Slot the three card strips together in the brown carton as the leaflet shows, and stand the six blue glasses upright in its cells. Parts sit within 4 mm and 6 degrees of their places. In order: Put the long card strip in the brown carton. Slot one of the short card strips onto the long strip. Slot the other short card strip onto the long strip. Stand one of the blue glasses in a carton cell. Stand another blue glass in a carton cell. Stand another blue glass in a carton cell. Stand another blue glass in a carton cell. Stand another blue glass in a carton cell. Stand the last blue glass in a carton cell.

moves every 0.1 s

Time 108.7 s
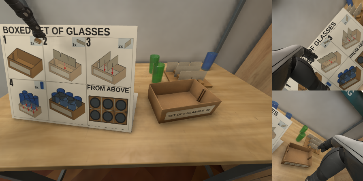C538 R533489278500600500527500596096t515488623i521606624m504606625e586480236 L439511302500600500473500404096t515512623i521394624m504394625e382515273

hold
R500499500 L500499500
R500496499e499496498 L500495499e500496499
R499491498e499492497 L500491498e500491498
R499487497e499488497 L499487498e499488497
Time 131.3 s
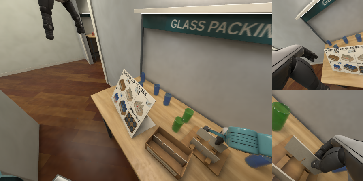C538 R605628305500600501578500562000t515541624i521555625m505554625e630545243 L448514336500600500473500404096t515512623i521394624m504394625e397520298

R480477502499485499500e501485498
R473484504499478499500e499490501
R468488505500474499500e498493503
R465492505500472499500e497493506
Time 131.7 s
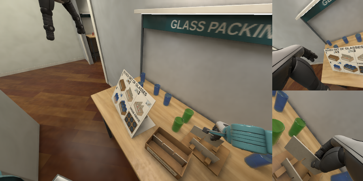C538 R594620307502600500557499582000t515541624i521555625m505554625e630541244 L448514337500600500473500404096t515512623i521394624m504394625e397521298

R464496504500471499500e498501504
R464498504500470499500e500505502
R465499504501470499500
R466501504501470499500
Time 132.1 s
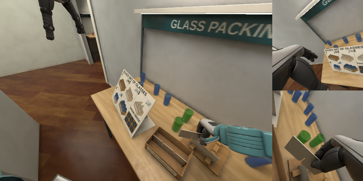C538 R578619308504600502515498599000t515541624i521555625m505554625e629541246 L448514337500600500473500404096t515512623i521394624m504394625e397520299

R466500504501470499500e497505506
R466500504501470500500e497503507
R466500504501470500500e494497512
R465500505501470500500e491500515
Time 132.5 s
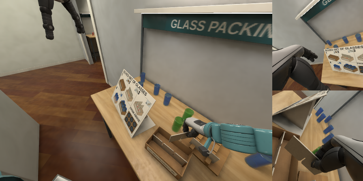C538 R563618310504600505470497595000t515541624i521555625m505554625e627541251 L448513336500600500473500404096t515512623i521394624m504394625e397520299

R464500505501471500500e489501517
R465501504501473500500
R468503504501476500500
R473506504501482500500
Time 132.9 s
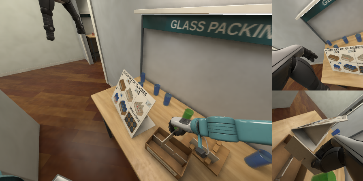C538 R548620312502600507435496576000t515541624i521555625m505554625e621540260 L448514337500600500473500404096t515512623i521394624m504394625e397521298

R479508503501488500500
R489505501501494500500
R497502500
R500500499500500501500
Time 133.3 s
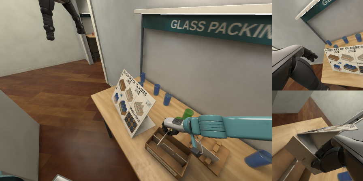C538 R543622313501600509427495568000t515541624i521555625m505554625e617540264 L448514337500600500473500404096t515512623i521394624m504394625e397521298

R500500500
hold
R500501500
R500502499501499499500
